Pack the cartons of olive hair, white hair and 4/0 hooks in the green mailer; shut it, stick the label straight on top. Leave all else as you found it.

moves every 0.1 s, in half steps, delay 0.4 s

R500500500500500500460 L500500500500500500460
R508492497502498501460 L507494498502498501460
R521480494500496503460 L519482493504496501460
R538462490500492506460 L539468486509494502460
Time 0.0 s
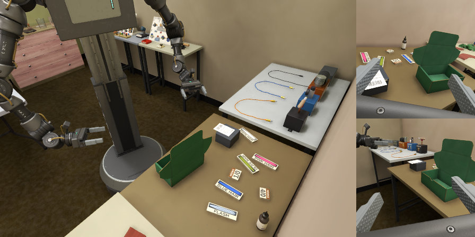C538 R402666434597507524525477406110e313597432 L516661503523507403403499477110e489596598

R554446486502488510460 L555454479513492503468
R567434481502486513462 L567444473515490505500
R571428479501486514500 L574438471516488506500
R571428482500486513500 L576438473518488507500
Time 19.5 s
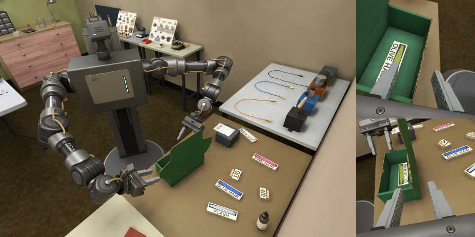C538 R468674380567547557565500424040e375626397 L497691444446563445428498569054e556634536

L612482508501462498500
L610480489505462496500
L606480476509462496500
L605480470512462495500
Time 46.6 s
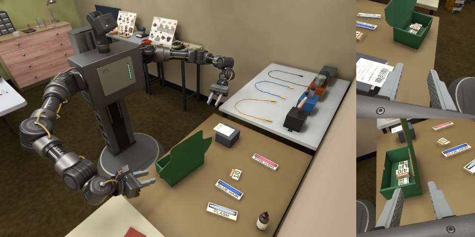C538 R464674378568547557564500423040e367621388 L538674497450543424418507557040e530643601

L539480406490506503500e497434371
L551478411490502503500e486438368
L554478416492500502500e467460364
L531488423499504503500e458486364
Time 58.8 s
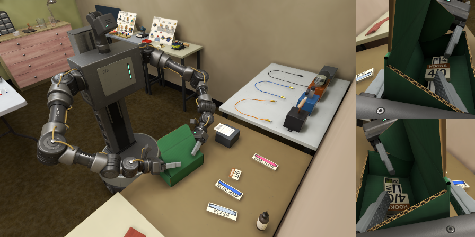C538 R489694412590527533543448426085e370643390 L502694423453527416434552554061e524657543

R437480477 L497500499
R419474470e423466486
R411466465501500502500
R417456466502498508500
R446442472504498519500
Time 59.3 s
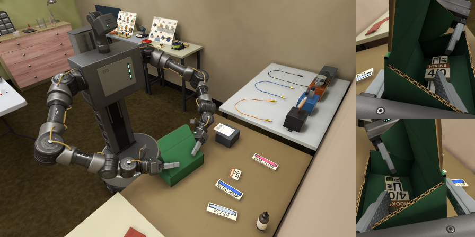C538 R485693411590527533543448426085e366642389 L502694423453527416434552554061e524657543

R479424477508498528500
R503416486509496534500
R514416489509496539500
R517416490509496539500
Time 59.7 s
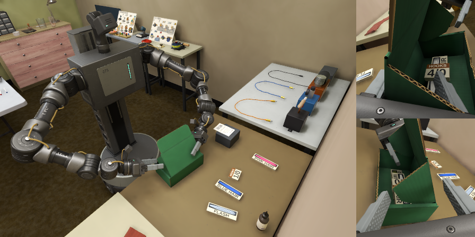C538 R467686404590529533544449426085e349634387 L501694423453527416434552554061e524657543

R522422494510498536474
R538446509509498534500
R563472527508498533500
R581500542507498526500e616466526
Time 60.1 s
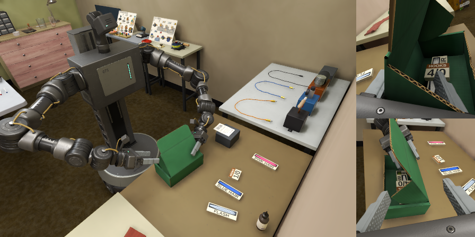C538 R466669401580546537555465424085e349617386 L501694423453527416434552554061e524656543

R586520549504498521500
R584526550504498519500
R573526547505500516500
R548522541502500511500
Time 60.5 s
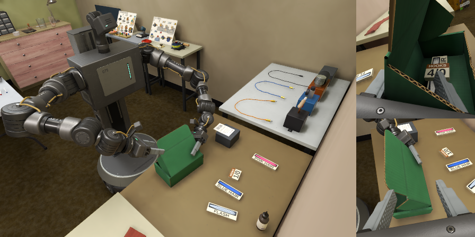C538 R474657402566562542563486423059e365603389 L501694423453527416434552554061e524656543

R519518535501500506500
R494518529
R482522525
R482528520
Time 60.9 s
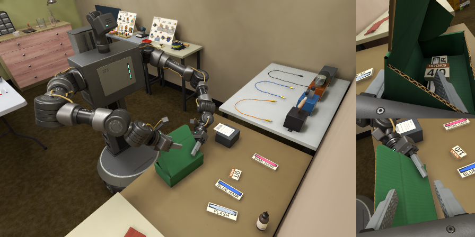C538 R491662413556569546565498424059e388601396 L501694423453527416434552554061e524656543

R484536517
R484542517
R485544514
R492544507
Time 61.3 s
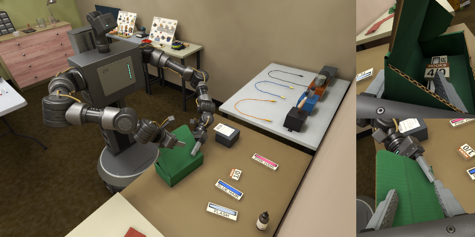C538 R492666419554570546565500424058e391603397 L501694423453527416434553554061e524657543

R501546497
R506544491
R505538492
R501526497
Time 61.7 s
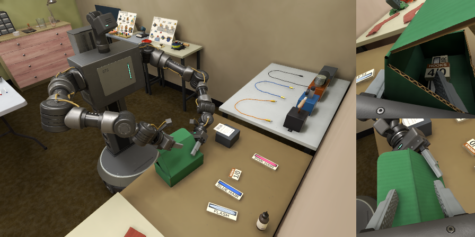C538 R489672422554570546565500424058e388607395 L501694423454526415434554553061e524657544

R499516498497500502482
hold
hold
R501504497499500498500
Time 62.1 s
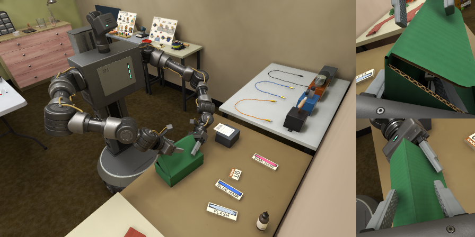C538 R490678422554570547565501424058e390611395 L501694423454526415434554553061e524657543

hold
hold
R499504498498500501497 L497500499499500498518
hold
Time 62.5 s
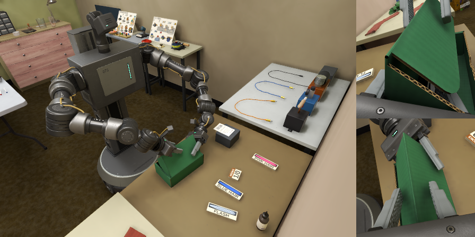C538 R490680422554571546565500424043e391611395 L502694423453527416434552554061e524657543

hold
hold
hold
hold
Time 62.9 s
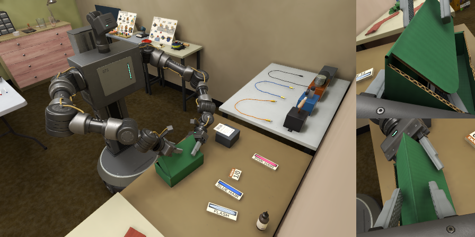C538 R490680422554571546565500424043e390611395 L501694423453527416433552554061e524657543

L506498510
L516494526
L529486548
L539478568
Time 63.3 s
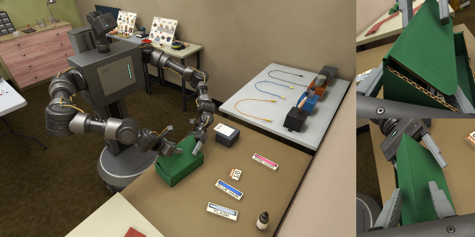C538 R490680421554571546565500424043e391611395 L501694423453527416434553554079e524657543

L535480561
L517490532
hold
hold
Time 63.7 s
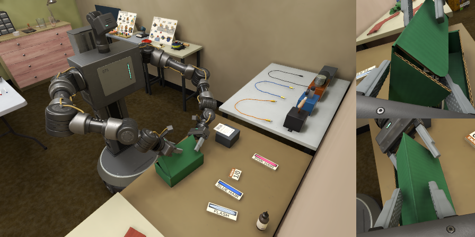C538 R490680421554571546565500424042e391611395 L505692430453527416434553553079e526656548

hold
hold
hold
L502502499
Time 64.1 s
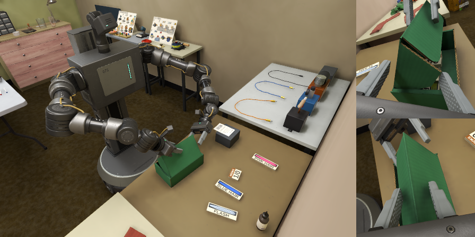C538 R490680421554571546565500424042e391611395 L508689436453527416434553553079e529653557

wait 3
L519488535500500500465
R500506500500500500500 L535472570501498502500
R495510503494500494500 L532452572502488511500
R492516507487500489500 L513438553504480521500
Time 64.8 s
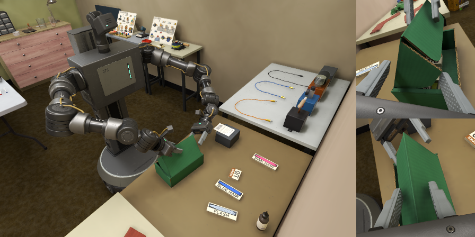C538 R490680421554571546565500424042e391611395 L509690436453527416434553553079e529653556

R488520512481500484500 L505430539502476527500
R487524513477500481500 L503428536503476528500
R488526514474500481500 L503432536501474529500
R488528512474500481500 L502434534501474529500
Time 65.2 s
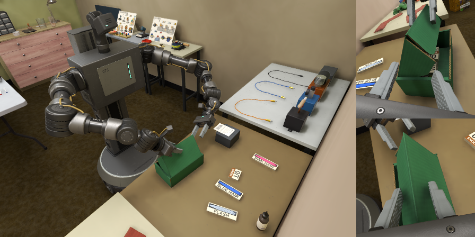C538 R490681422555570544565497424042e390611395 L514684447455526414431550551047e531651568

R488528512476500480500e484514493 L503436531501476529500
R490530511476500480500e487520494 L504436530500476528500
R490530511477500481500 L506440529499476529500
R490530511483500487508 L507442526499476529500
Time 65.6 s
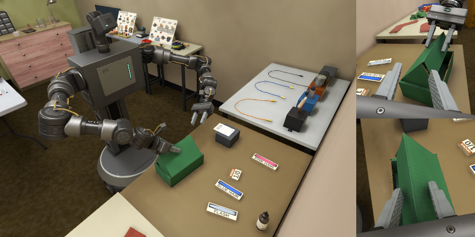C538 R488684424565569533563476426042e384613393 L514669455467520408414533538044e532649582

R490524511501498502500 L507444524500476531500
R490518511517498516500 L507448524499476529500
R492514507525500522500 L510452520497478530500
R492518507527500526500 L511456519497476530500
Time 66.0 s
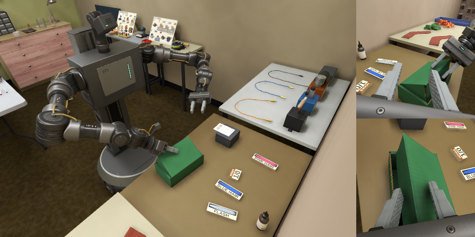C538 R486689426575563521557454432042e381617391 L515656461481515403403514521044e531646592

R492516507530500526500 L510458517497476530500
R494516506530500526500 L511460514497476530500
R495518503530500526500 L513464511497478530500
R498516501527500526500 L516472507496478528500
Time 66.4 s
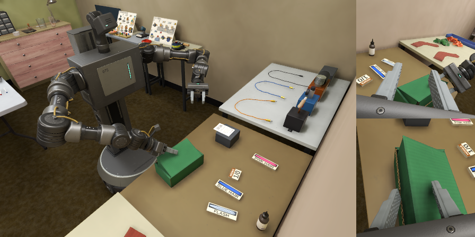C538 R484693428571565526560463429051e382619391 L517645466495512401400492504044e531643597

R500516500525500522500 L518478503496478528500
R500514500520500518500 L519482500495478531500
R500512500512500512500 L520486495495476531500
R498506501 L522494494497476530500
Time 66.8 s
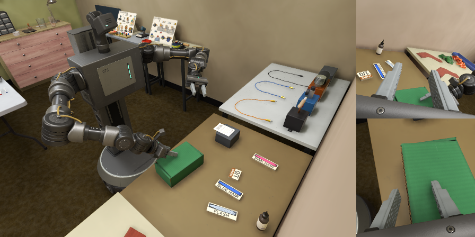C538 R483695430559570540564489424050e385620393 L519637470510510401405470487044e531640599

R497490499 L524502490497478530500
R495470491503500501480 L524508490497478530500
R484450470503502493500 L521514492495476531500
R471444448504504488500 L519518496495476531500
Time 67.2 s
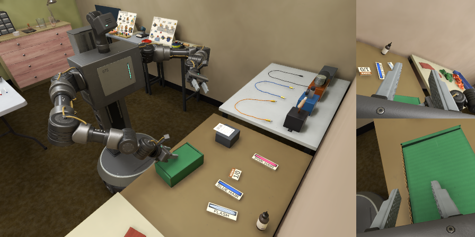C538 R483697429551570550564507424050e389621394 L523633470524510403417450474044e533638596

R459448429506504482500 L518524499495476531500
R454456420506506480500e418494480 L518528503496478528500
R453462419506506480500 L517536509494476529500
R458464427506506482500 L514540512494476529500
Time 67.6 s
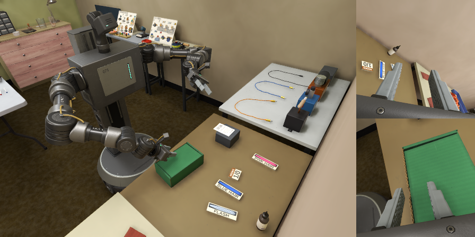C538 R482692427552569550564508424031e386619393 L528634468537515408436433463044e534636590

R466472441505504485500 L515548517494476529500
R477480458504504491500 L514554519494476529500
R489490478502502496500 L512562523494476529500
L511566526494476529500
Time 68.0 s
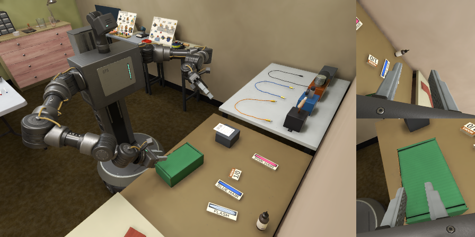C538 R473682411562559551561503421030e369617388 L532640469548520415459420457044e535635584

L511570530494476529500
L509574534493474527500e501494478
L506580536493474527500e501498474
L507584538493474527500e500506472
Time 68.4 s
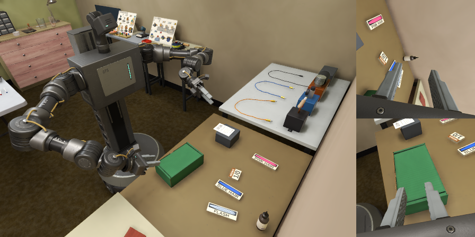C538 R467677401568553550559500419030e360618387 L535651473557528423484411456044e535635581

L507590543494474529500e497518476
L506586541495476526500e498514480
L504568533495480519500e501504486
L503548524497486514500e500502493
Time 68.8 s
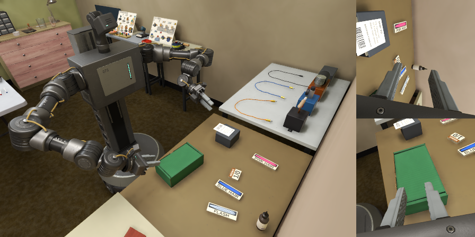C538 R468677401568553551559500420030e360618387 L536666480564536432510409461044e535635577

L501524513
hold
hold
hold
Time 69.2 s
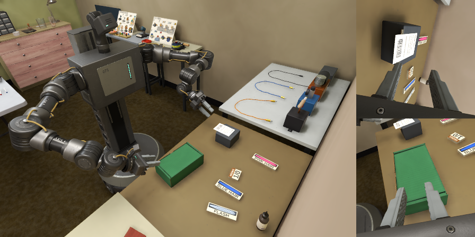C538 R468677401568553551559500420030e360618387 L537683488567545441532411468044e535638573

L499512494501500502500e500504528
L505518492e499510557
L510516494e499504557
L509512495e501494537
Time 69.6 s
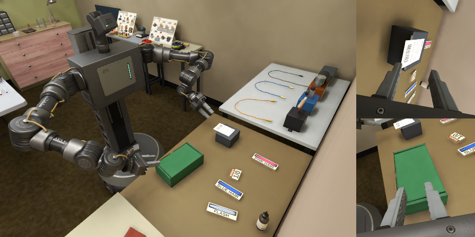C538 R468677401568553551559500420030e360618387 L537686489567547443535412469044e535638573

L512514488e504484514
L519526481499502498500e504480495
L526534477
L530528477
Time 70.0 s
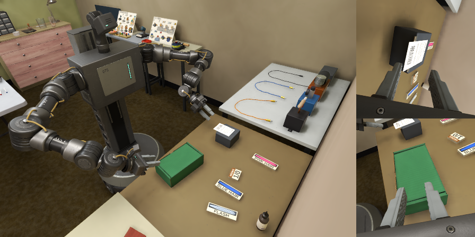C538 R468677402568553551559500420030e360618387 L538689488567548443536412469044e534639581

L529520475
L525510476
L521504480
L513500490
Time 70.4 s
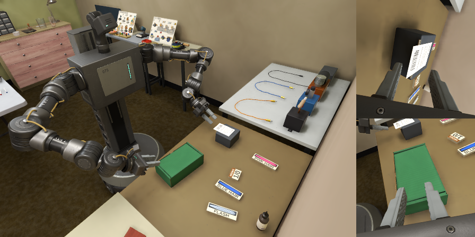C538 R467677401568553551559500420030e360618387 L541694485567547443536412469044e535637581

hold
hold
L500500500500500500460
L500500500500500500460
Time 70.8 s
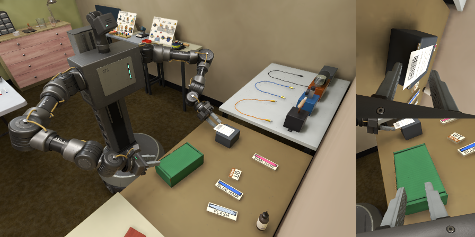C538 R468677401568553551559500420030e360618387 L547697480567547442535412469044e535638577

L500500500500500500460
L500500500500500500460
L502498499
hold
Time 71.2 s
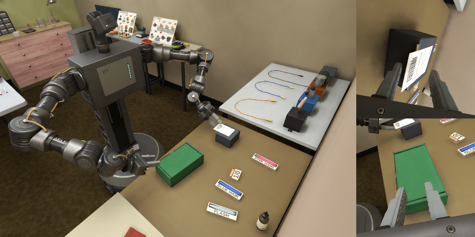C538 R468677401568553551559500420030e360618387 L548698480567547442536412469044e535638577

hold
hold
hold
hold
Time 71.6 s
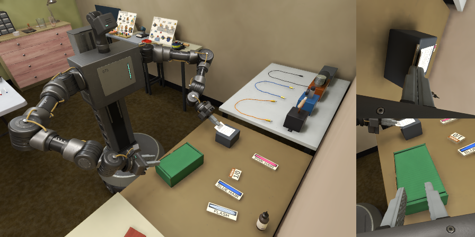C538 R468677402568553551559500420030e360618387 L548697480567547442536412469000e535638577

L497484502
L493464504
L489444505e505482509
L489438505500502500500e504474502
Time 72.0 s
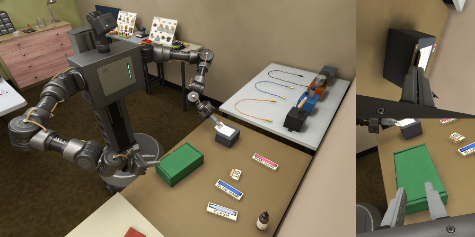C538 R468677402568553551559500420030e360618387 L548697480567547442535412469000e535638577

L486450492500512500500e502474508
L480470479500524500500
L477488470500532500500
L476496463500536500500
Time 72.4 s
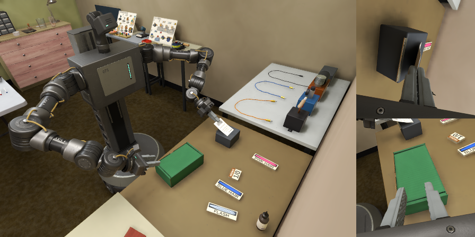C538 R468677401568553551559500420030e360618387 L547689480567547442535412469000e535636579

L473502460500538500500
L471502459497540499500
L469500460497540499500
L467498461498538501500
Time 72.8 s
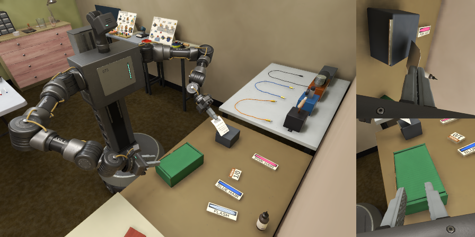C538 R468677401568553551559500420030e360618387 L543683477558547433531412464000e535632582

L467496461500538500500
L466496460500538500500e503490482
L463494459500538500500e503488475
L461490458500538500500e503486470
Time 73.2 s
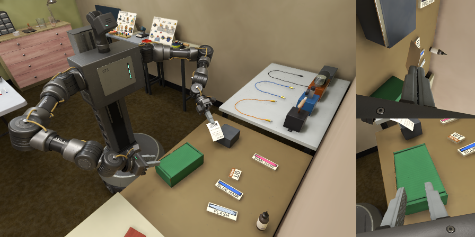C538 R468677401568553551559500420030e360618387 L536684467534547418518411457000e535634584

L457484456499538498500
L453478454499538498500
L449476451500538500500
L447476448500538500500
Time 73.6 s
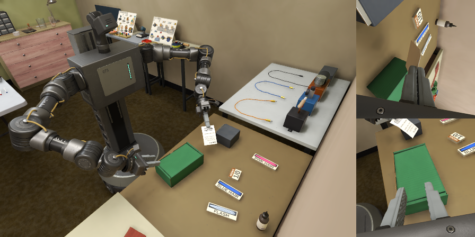C538 R468677401568553551559500420030e360618387 L529683458511547412505412454000e535632580

L447482448500538500500
L449490451500538500500
L452498452500536500500
L453504454500536500500e486492427
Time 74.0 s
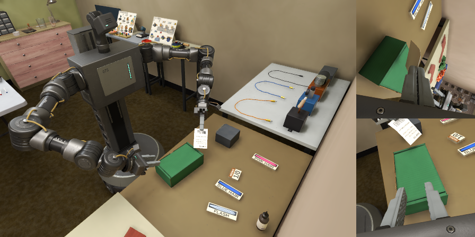C538 R468677401568553551559500420030e360618387 L519678448486546412492411454000e536629571

L455506452500538500500
L457508456502538499500
L457510456503538501500
L461512458501536502500
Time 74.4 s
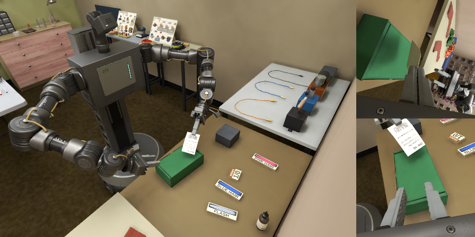C538 R468677401568553550559500420030e360618387 L508677438463546419480411458000e534628557

L467512464500530500500
L476510475500522500500
L486504488500512500500
hold
